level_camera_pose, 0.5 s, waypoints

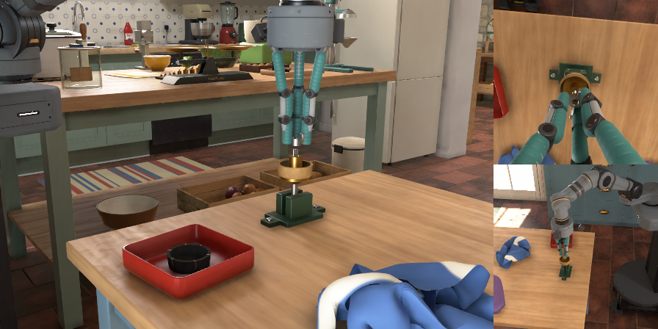R 80 173 834, 0 100 1, 11 0 99, 18. Base. Camera 314, 0 26 97, 100 0 0
R520543458500600501511500599018 B500500500

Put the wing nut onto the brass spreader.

R520545459500600501511500599012
